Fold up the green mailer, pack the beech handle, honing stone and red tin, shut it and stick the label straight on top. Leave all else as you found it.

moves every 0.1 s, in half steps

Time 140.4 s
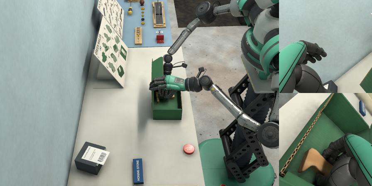C543 R527814575489599500496500400026t515521624i521562626m504562625r488561621l473581609e586715635 L516742509443581514578559480083t515502624i521404625m504404625r488404622l472403606e614727429

hold
R501502502
hold
Rt501518496i499489497m500498499r500497499l500499500 L497504495499498498500
Rt500506499i500496499m500499500r500499500l500499500 L480532466493494490500
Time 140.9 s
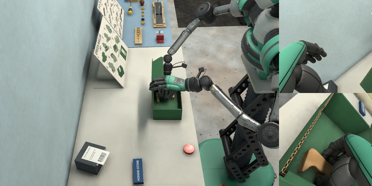C543 R528814575490599500495499400027t515521624i521562626m504562625r488561621l473580609e586715634 L516742508443581514579558480083t515502624i521404625m504404625r488404622l472403606e614727429

Rt500499500i500501500m500501500r500501500l500501500 L460562436487488480500
R500498500t500499500i500501500r500501500l500502500 L450576418484484472500
R500490500501500502500t500499500i500502500m500502500r500502500l500503500 L449576416484482472500
R500466500502500506500t500499500i500503500m500503500r500503500l500503500 L449576416482482473500
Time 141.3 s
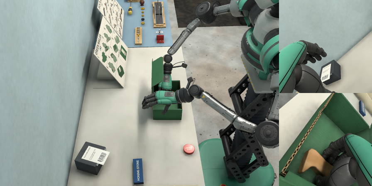C543 R528814575489599500495499400031t515518625i521564626m504564625r488563621l473582609e586714635 L507757492458591500589542484083t515502624i521404625m504404625r488404621l472403606e611725428

R501444502501500509500t500496500i500507500m500508500r500508500l500506500 L451578419482482473500
R503424501500500514500t500491499i500514499m500514500r500515500l500509499 L451576419482482473500
R506414501502500521500t500489500i500516500m500516501r500516501l500510497 L451576419482484473500
R510410501502500528500t500494500r500512500e520430549 L450578418482484473500
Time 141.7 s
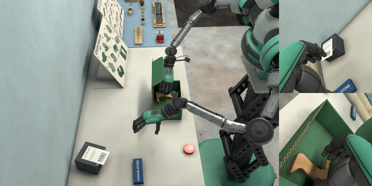C543 R528799576478598501495500400053t515510624i521578626m504578625r488578622l472593608e589704644 L497774474478596483597521491083t515502624i521404625m504404625r488404621l472403606e603725433

R516418499501500531500t500499500i500505500l500502499e524434544 L451578419482482473500
R535440498500500526500t500502500l500501500e526444536 L458568429486484478500
R554460495499500520500t500502500l499500500e540472536 L463556441488488482500
R554474495500500514500l499499501e551504533 L472544454490490485500
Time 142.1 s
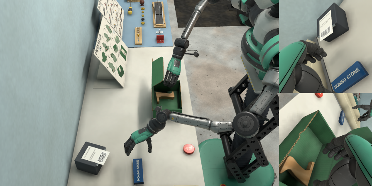C543 R534785575460591502495500400058t515509624i521583626m504583626r488583621l473592608e596693653 L489789458498596472600503501083t515502624i521404625m504404625r488404621l472403606e592726443

R531486499501500509500l500497501e535512520 L485522477
Rl500496501
Rl500497500
hold
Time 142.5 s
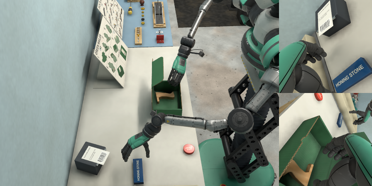C543 R538783575456590502495500400058t515510624i521583626m504583626r488583621l473585610e600694655 L487792455501595470600500503083t515502624i521404625m504404625r488404621l472403606e590725446

Rl499501499
Rl499503499 L500502500t500498500i500502500m500502500r500502500
Rl499503499 L502524496t500494500i500505500m500505500r500505500l500502501
L502554492500498500500i500505500m500505500r500505500
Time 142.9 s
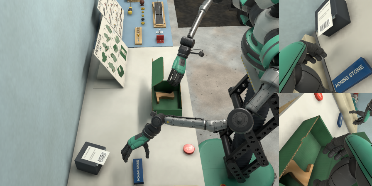C543 R538783575456590502495500400058t515510624i521583626m504583626r488583621l473583611e600694655 L487794455501595469600500503078t515500624i521407625m504407625r488406621l472404606e589726446

L501568490t500495500i500505500m500505500r500505500l500503501
L501566490t500495500i500505500m500505500r500505500l500504502
L502560492498498501500t500495500i500505500m500505500r500505500
L501554494t500495500i500505500m500505500r500505500l501507501
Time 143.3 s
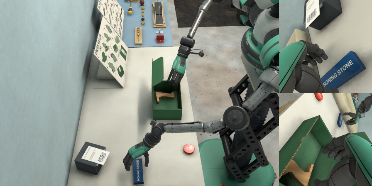C543 R537783575456590502495500400058t515510624i521583626m504583626r488583621l473583611e600694655 L487808453502595469600499505065t515493624i521413625m504413625r488413621l472408608e587729453

L501542494t500495500i500505500m500505500r500505500l501507501
L499532496t500496500i500505500m500505500r500505500l500506500
L501520497t500496500i500505500m500505500r500505500l500505500
Lt500496500i500505500m500505500r500505500l500505500
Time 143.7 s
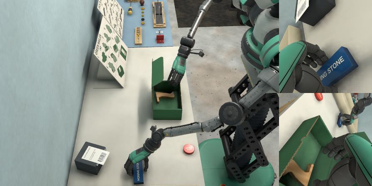C543 R538783575456590502495500400058t515510624i521583626m504583626r488583621l473583611e600694655 L487815452502595469600500505053t515488624i521420625m504420625r488419621l473417609e585729459

Lt500496500i500505500m500505500r500505500l500505500
Lt500496500i500505500m500505500r500505500l500505500
Lt500496500i500505500m500505500r500505500l500505500
L500500500t500496500i500505500m500501500r500505500l500505500
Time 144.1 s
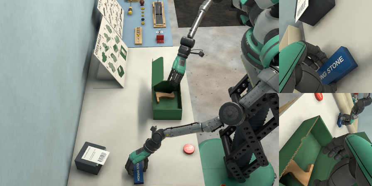C543 R538783575456590502495500400058t515510624i521583626m504583626r488583621l473583611e600694655 L487816452502595469600500505043t515483624i521425625m504425625r488425622l473424609e585730459

Lt500498500i500501500m500501500r500505500l500505500
Lt501485498i500507499m500504499
Lt502474494i500513497m500507498r500503499
Lt503469491i500516496m500509497r500504499
